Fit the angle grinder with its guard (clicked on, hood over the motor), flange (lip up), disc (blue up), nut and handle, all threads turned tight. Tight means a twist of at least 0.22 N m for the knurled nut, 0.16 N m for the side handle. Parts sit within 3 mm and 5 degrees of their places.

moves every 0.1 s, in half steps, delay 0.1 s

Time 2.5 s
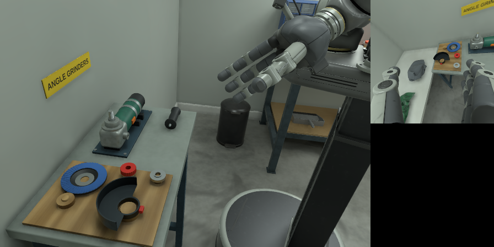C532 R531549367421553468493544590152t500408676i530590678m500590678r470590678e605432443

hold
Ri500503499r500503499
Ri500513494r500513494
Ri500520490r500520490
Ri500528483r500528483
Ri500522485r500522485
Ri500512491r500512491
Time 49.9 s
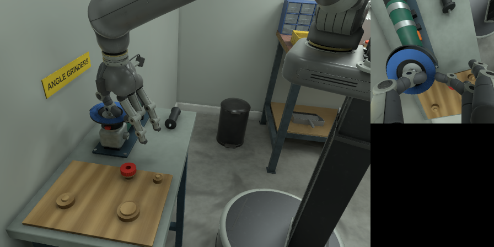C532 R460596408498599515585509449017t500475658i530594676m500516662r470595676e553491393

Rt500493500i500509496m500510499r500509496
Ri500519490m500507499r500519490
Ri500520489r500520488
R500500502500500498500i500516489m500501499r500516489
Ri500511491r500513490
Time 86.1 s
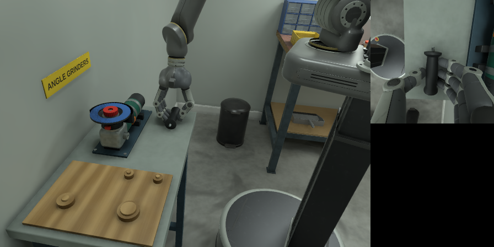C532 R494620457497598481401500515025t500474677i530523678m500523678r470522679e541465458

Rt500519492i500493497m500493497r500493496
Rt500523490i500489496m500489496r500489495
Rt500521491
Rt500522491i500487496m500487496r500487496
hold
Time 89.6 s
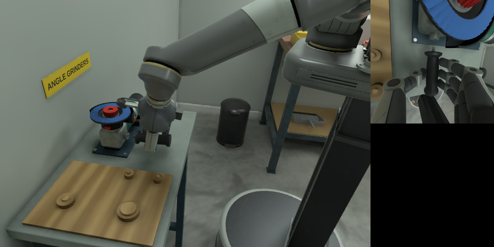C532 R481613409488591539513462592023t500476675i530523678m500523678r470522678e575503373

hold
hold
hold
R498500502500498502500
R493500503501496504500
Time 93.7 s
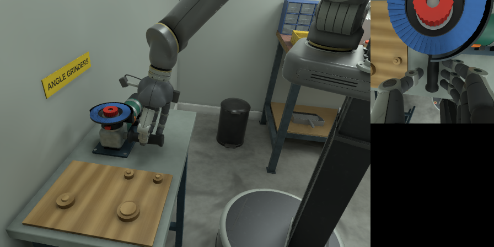C532 R476609411480598496515507599042t500466676i530532678m500531678r470532678e561475397

R492496450
R496512473
R500526500r500495499
R501542506r500492499
R501548496m500497500r500491499
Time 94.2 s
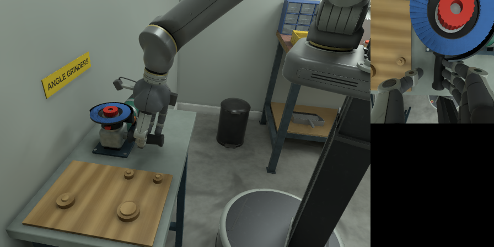C532 R475608405482598504515498599045t500466676i530532678m500534678r470538679e565481389

R497544481496500501500i500499500m500495500r500491499
R498536475m500493499r500492498
R501520504i500491499m500492499r500494498
R507506542i500490499m500492499r500496499
R511500567i500491498m500497499r500501500
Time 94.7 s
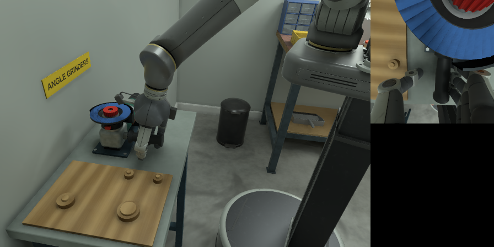C532 R475618405482598504515499599045t500466676i530539679m500534679r470530678e561485389

R509498566i500499500m500501500r500503501e483480530
R505488529i500502500m500503500r500504501
R502474502
R500464498t500508499
R499458506t500509498
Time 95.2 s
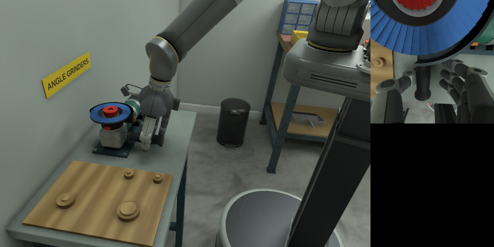C532 R477616415482598503515500599048t500459677i530531678m500531678r470531678e559480394

R501460516t500511498
R503466521t500512498
R497480491t500513497
R493492454t500513498
R491498432t500505499
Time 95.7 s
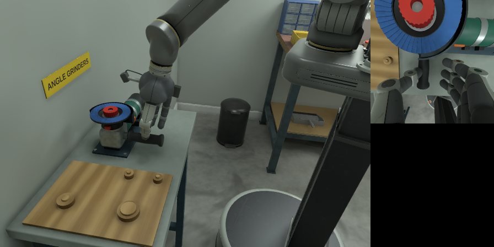C532 R477607416481598502515500599043t500466676i530532678m500532678r470532678e563476395

R490500438t500497501
R496512473t500495501
R500526500t500495501
R501542504r500493499
R501548494r500492499
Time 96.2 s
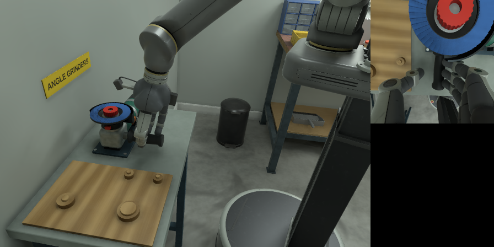C532 R475608406482598504515499599042t500468675i530532678m500534678r470537678e565480390

R499544480m500495500r500491499
R498534475i500494500m500493500r500492499
R501518504i500491499m500492499r500493499
R507506542i500489499m500492499r500495500
R511500567i500491498m500496499r500499500e481480529
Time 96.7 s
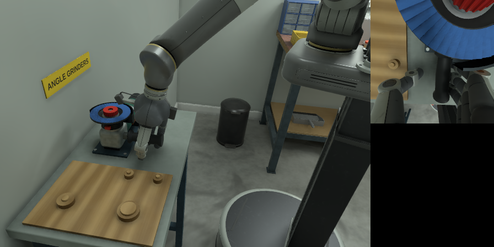C532 R475618406482598503515500599043t500466676i530537679m500533678r470530678e561485389

R509498566i500498499m500501500r500503500
R505488531i500502500r500504500
R500476502
R498464500t500507499
R499458506t500508498m500501500
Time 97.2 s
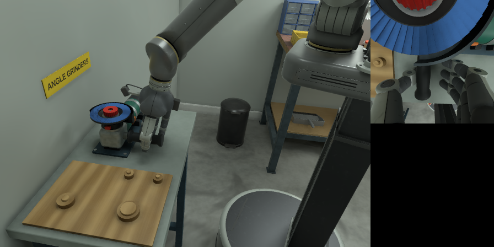C532 R477616415482598503515500599048t500460677i530531678m500531678r470531678e559481394

R501460516t500510498
R503464519t500512497
R499478492t500513497
R493494454t500512497
R491500432t500504499
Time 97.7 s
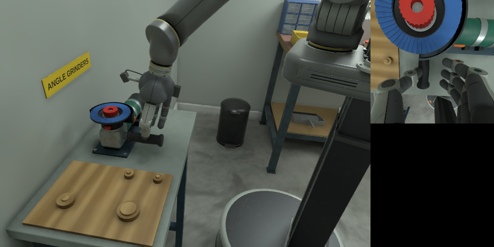C532 R477607416481598502515500599042t500466675i530532678m500532678r470531678e563475395

R490500438t500497501
R496510473
R500522500t500495502
R501524504t500497501r500493500
Rm500498500r500492500
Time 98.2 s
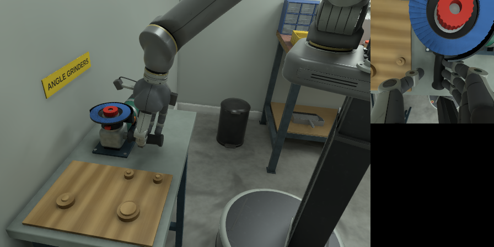C532 R475608406482598504515499599043t500467675i530532678m500534678r470537678e565480390

Rr500491500
Rm500495500r500490499
R499508492r500489499
R499522492m500494500r500488499
R500536490i500499500r500487498
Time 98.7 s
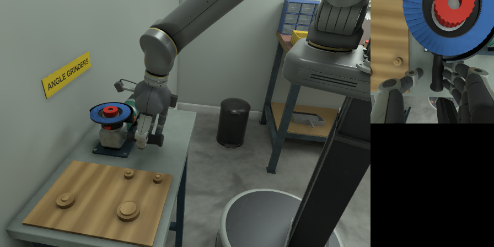C532 R476610407482598504515499599046t500466676i530533678m500535678r470537679e564480390

R497542479m500492499r500487498
R496536473i500495500m500491499
R502518502i500491499m500491498r500491498
R507504542i500490498m500492498r500494498e487486518
R511500567i500492499r500497499
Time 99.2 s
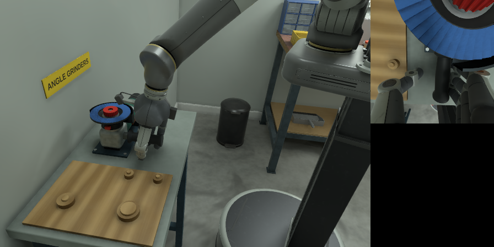C532 R475618406482598503515500599042t500466676i530536679m500531678r470527678e561485390

R509498564i500499500m500502500r500505501
R503488531i500502500m500505501r500508501
R500476502i500503500
R500464498t500508499
R499458504t500509498
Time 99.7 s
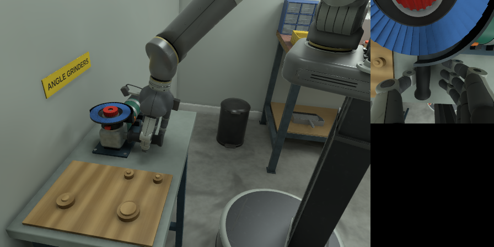C532 R477616415482598503515500599048t500460677i530531678m500531678r470530678e559480394

R501460516t500510498
R503466521t500512497
R499480494t500513497
R493492456t500512497
R491498432t500506499
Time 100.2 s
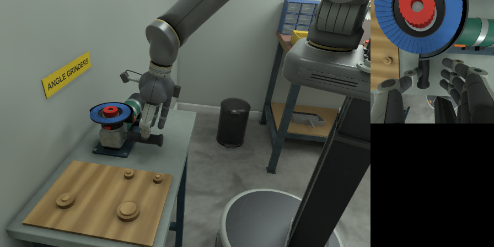C532 R477607416481598502515501599042t500466675i530532678m500532678r470532678e562475395

R490500436t500498501
R496512473t500495501
R500526500t500495501
R501540504t500496501r500493500
R501546494r500492500
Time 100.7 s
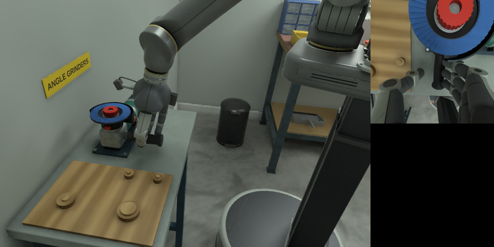C532 R475609406482598504515499599043t500468675i530532678m500534678r470538678e564480390

R499544480m500495500r500491500
R498536475m500493499
R501520504i500491499m500491499r500493499e491506503
R507504542i500489499
R511500567i500491499m500497499r500499499
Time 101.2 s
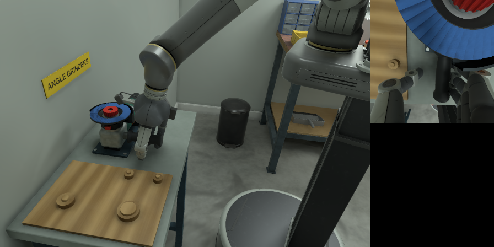C532 R475618406482598503515500599043t500466676i530537679m500533678r470530678e561485389

R509500566i500498500m500501500r500503500
R505488531i500502500m500503500r500504500
R500474502t500504499
R498462500t500508498
R499458504t500509498
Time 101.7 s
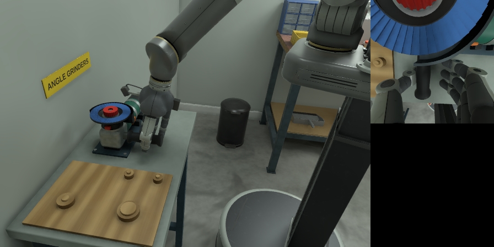C532 R477616415482598503515500599049t500460677i530531678m500531678r470531678e559480394

R501462516t500510498
R503466521t500512498
R499480492t500513498
R493492456t500513498
R491498432t500505499
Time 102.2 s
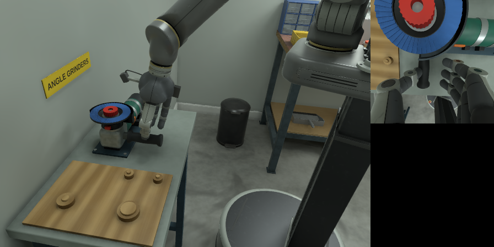C532 R477608417481598502515500599046t500463676i530532678m500532678r470532678e562475395

R490500436t500498500
R496512473t500495501
R502526502t500495501r500495500
R501540504m500498500r500493500
R501546494m500497500r500492500e487526494
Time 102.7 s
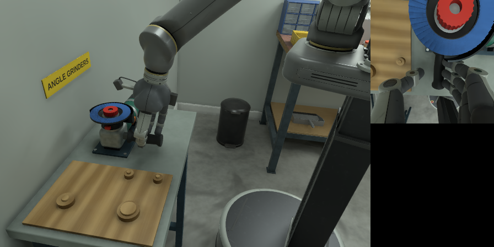C532 R475608406482598504515499599042t500468675i530532678m500534678r470538678e564480390

R499542480r500491499
R498536475i500495500m500493500r500492499
R501520504i500491499m500492499r500493499
R508504536500500500500i500489498m500492499
R506492536511500498500i500491498m500497499r500499499
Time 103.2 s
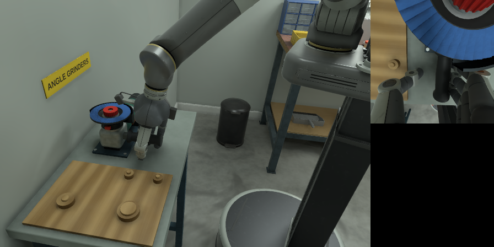C532 R475618406482598503515500599043t500466676i530536679m500533678r470530678e561485389

R500486514523500496500i500499500m500501500r500503500
R497484495529500495500m500503500r500504500
R497484491529500495500i500503500
R497484495529500495500i500502500
R496484497527500494500
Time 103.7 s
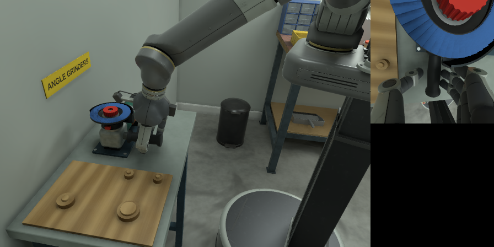C532 R476615410485597519515483597042t500466676i530530678m500531678r470531678e567493381

R498492498517500497500
R500498500
hold
hold
Rt500504500i500497500m500496500r500497500
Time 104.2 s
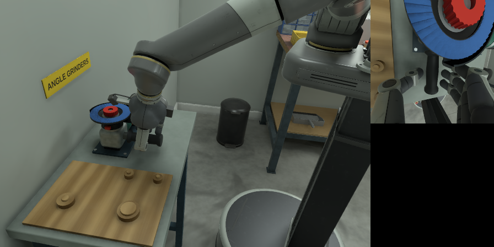C532 R475613410488593534514467593043t500466676i530532678m500532678r470532678e570500376

Rt500512500i500489500m500488500r500489500
hold
Rt500512500i500489500m500488500r500489500
Rt500501500i500501500m500499500r500501500
Rt500511495i500496498m500495497r500496498
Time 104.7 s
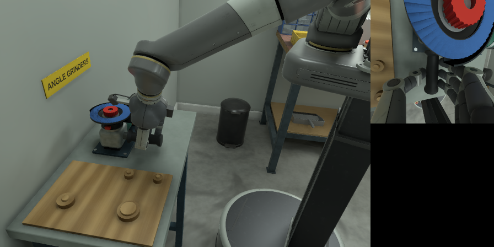C532 R475613410488593534514467594026t500475676i530523678m500524678r470523678e570500376

Rt500521490i500490496m500490495r500490496
Rt500527487i500486495m500486494r500486495
Rt500525488
Rt500526489i500485495m500484495r500485495
hold
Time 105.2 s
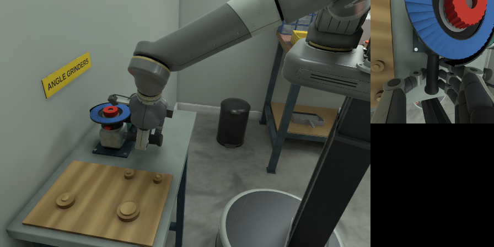C532 R475613410488593534514467593023t500477675i530523677m500523678r470523678e570500376

Rt500525489
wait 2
R500498500498500500500
R502496502484500501500
R501496506469500505500
R503498509463500506500
R503498509463500506500
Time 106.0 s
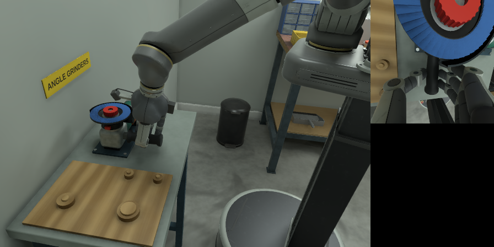C532 R475613410486596523515479597023t500477675i530523677m500523678r470523678e567493381

R503498509461500504500
R503498509461500504500
R503500509463500506500e452446593
R503500507463500506500e452458595
R503500507461500506500
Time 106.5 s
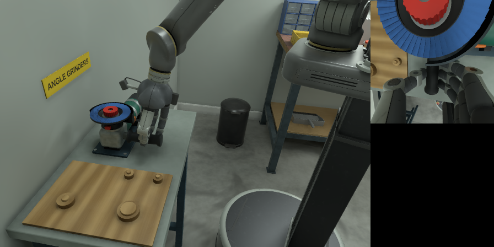C532 R476613411479597485515518597023t500477675i530523677m500523678r470522678e555474403

R503500509461500504500
R503502509461500504500
R503502507463500506500
R501500504477500504500
R502498502492500501500
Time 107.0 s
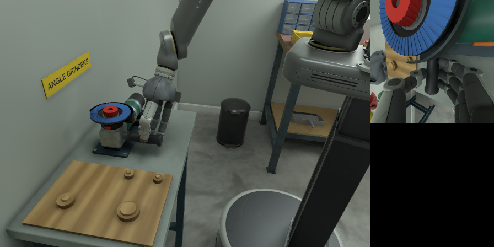C532 R476613412475585454513551585023t500477675i530522677m500523678r470522678e543470428

hold
hold
R502500500t500513496i500493498m500492498r500493498
Rt500501500i500500501m500499500r500499500
Rt500499500i500502500m500501500r500501500
Rt500498500i500503500m500503500r500503500
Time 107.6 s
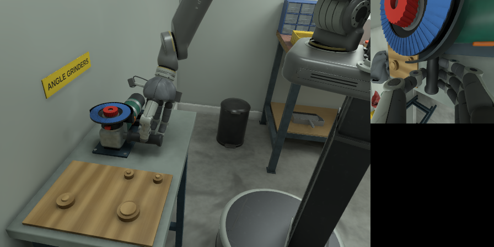C532 R476613412475584452513552585025t500476676i530524678m500524678r470523678e542470430

R500502498t500497499i500504499m500504499r500504499
R500500498502500498500t500492500i500507500m500507500r500507500
R500494498514500498500t500491500m500506500
R503488496529500497500t500493500e538486443
R503484492535500496500t500497500r500502500e547490427
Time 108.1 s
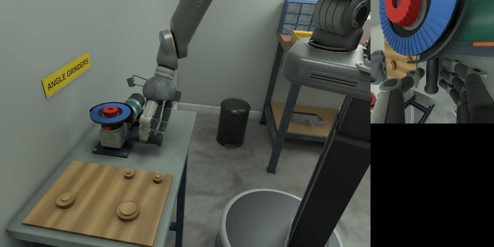C532 R476612412476588459514545588040t500468675i530530678m500531678r470530678e544469427

R501486492535500496500i500501500
R499486496535500496500r500501500
R499486496537500496500
R499486494537502496500
R500488488535502496500
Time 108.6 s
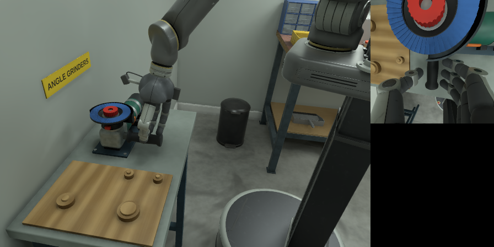C532 R476609411480597490515514598043t500466675i530532678m500532678r470532678e556470407

R495492467523500498500
R492498450
R496512473
R502526500
R503540505r500492499
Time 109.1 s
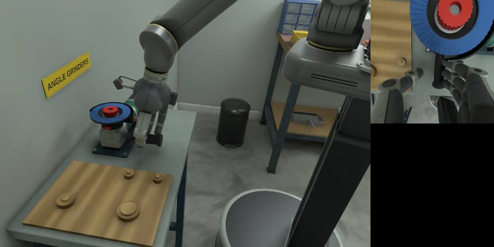C532 R475608406481598504515499599045t500466675i530532678m500534678r470538678e564478391

R503546496r500492499
R501544482m500495499r500491499
R500538476i500496500m500494499r500491499
R504522503i500492499m500493499
R510508540i500490499m500493499r500494499
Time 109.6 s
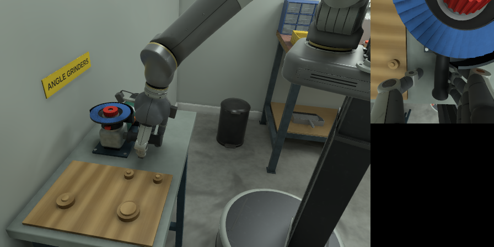C532 R475618406481598504516499599045t500466675i530538679m500534678r470532678e561483391

R511500567i500493499m500498500r500498500
R509500566i500499500m500501500r500503500
R503488529i500502500r500504500
R499476504r500504500
R498464500t500508499m500501500
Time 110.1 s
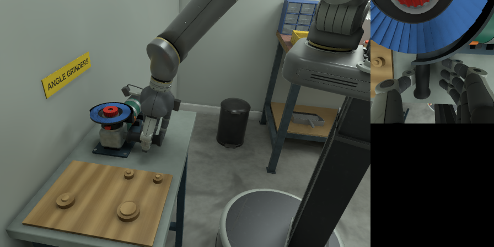C532 R477617416481598503515500599049t500459677i530531678m500531678r470530678e557478397

R499458506t500509499e519484495
R501460516t500511498e516480503
R503464521t500514497
R499478494t500515497
R494494461502500498500t500514497
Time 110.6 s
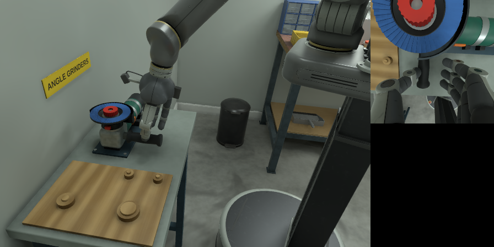C532 R477608417481598502516501599046t500463676i530532678m500532678r470532678e561474397

R493508458513500496500
R495514479523500496500t500498501
R497516493527500494500t500494501
R499516496529500495500
R497516495529500495500t500495501
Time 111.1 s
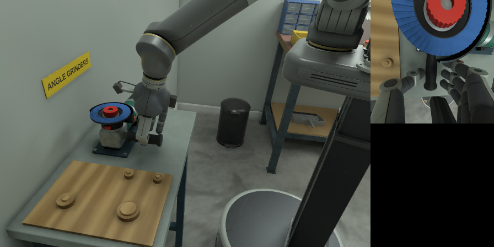C532 R476610411485597517515486598038t500470675i530532678m500532678r470532678e566485386

R497516495527500494500
R498510500517502497500
hold
hold
hold
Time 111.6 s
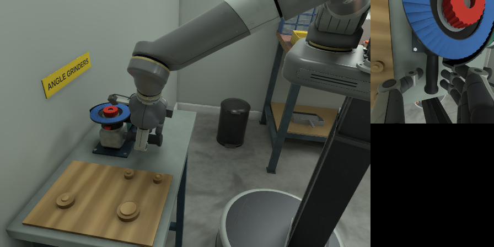C532 R475613410488593535515467593043t500466676i530532678m500532678r470532678e569499377

Rt500504500i500496500m500497500r500497500
Rt500512500i500488500m500489500r500489500
hold
Rt500512500i500488500m500489500r500489500
Rt500501500i500501500m500501500r500501500
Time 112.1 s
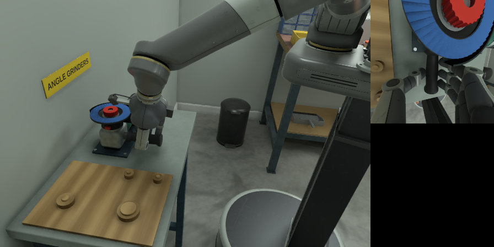C532 R476613410488593534515467593026t500474676i530523678m500523678r470523678e569499378

Rt500510496i500496498m500497498r500497498
Rt500520491i500491496m500491496r500492496
Rt500527487i500486494m500486495r500487495
Ri500486495
Rt500526488i500485495m500485495r500486496
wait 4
R502498500498500502500
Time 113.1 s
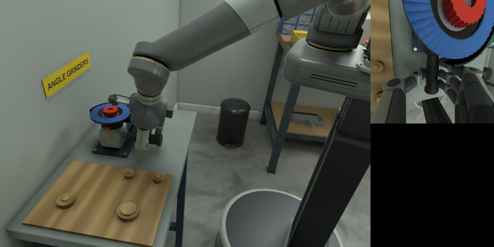C532 R475613410488593535515467593023t500476675i530522677m500523677r470522677e569499377

R502496502483500503500
R501496506469498505500
R503498509461498506500
R503498509461500506500
R503498507461500506500
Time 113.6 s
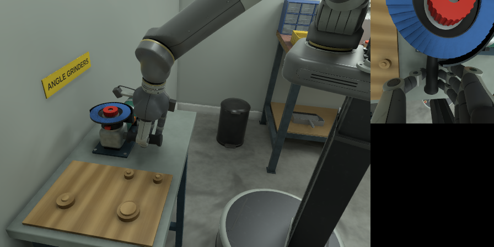C532 R476613411484598513515490598023t500476675i530522677m500522677r470522677e564487386

R503498507461500506500
R503500507461500506500e450444605
R503500507461500506500
R503500507459500505500t500528487i500488496m500488497r500489497
R501500504459500505500
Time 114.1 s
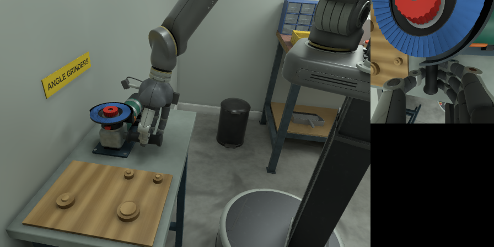C532 R476613412479595479515524596023t500474676i530520676m500520676r470521677e552470411

R501498506457500505500
R501496506459498505500i500490498m500489497e460506583
R501494504473498504500
Rt500530486i500491499r500491497
R500496500
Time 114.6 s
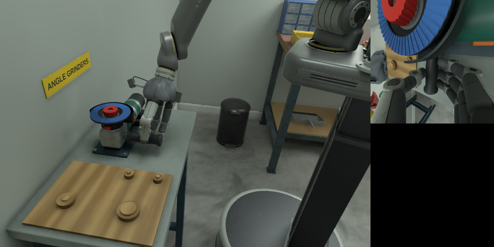C532 R476613412475585454513550585024t500475676i530520676m500522677r470521677e542469432

R500496500496500499500
Ri500489498m500487496r500488496
hold
Rt500521491i500491498m500490497r500490497
Rt500507498i500497499m500496499r500497499
Rt500499500i500501500m500501500r500501500
Rt500498500i500502500m500502500r500502500
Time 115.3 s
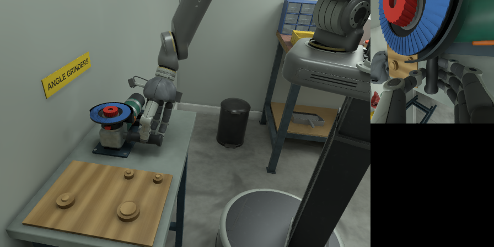C532 R476613412475585453514551585024t500475676i530521677m500523678r470522678e542469433

Rt500497500i500503500m500503500r500503500
Rt500496500i500504500m500504500r500504500
Rt500492500i500509501m500507500r500507500
Rt500494500i500507501
Ri500505501
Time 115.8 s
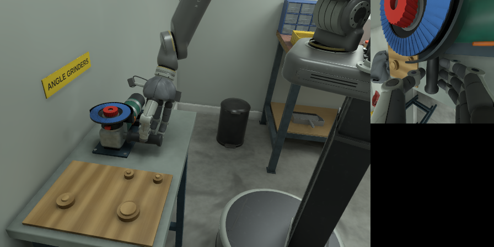C532 R476613412475584452513552584035t500470676i530526677m500528678r470527678e541469434

Rr500502500
Ri500501500
Ri500501500r500501500
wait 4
R508492503t500492500i500508500m500508500r500508500
R515482509t500486500i500514500m500514500r500514500
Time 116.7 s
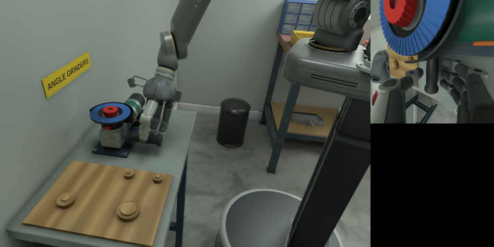C532 R476613412475584452513552584042t500466676i530532678m500532678r470532678e541469434

R526468516502500500500
R533454524508500501500
R536448526520500501500r500503500
R536446526530502503500
R535448524534502502500
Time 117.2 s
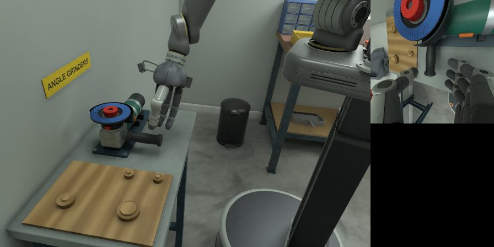C532 R483603418474587459513546588069t500453676i530545678m500545678r470545678e551459434

R533452524536502502500
R527456523534502502500e575464462
R525458520534502504500e569472463
R523462520532502503500e566482456
R520466515528502503500e559492451
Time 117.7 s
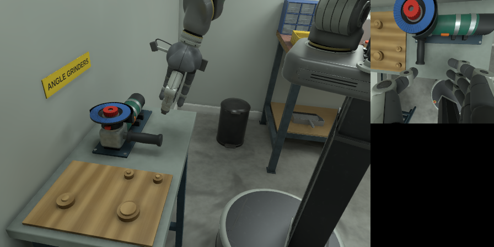C532 R492590425471595488514516598070t500453676i530545678m500546678r470546678e572447426

R514476512520502501500e545498459
R509484508514502500500e527500472
Re515500482
R500498502
hold
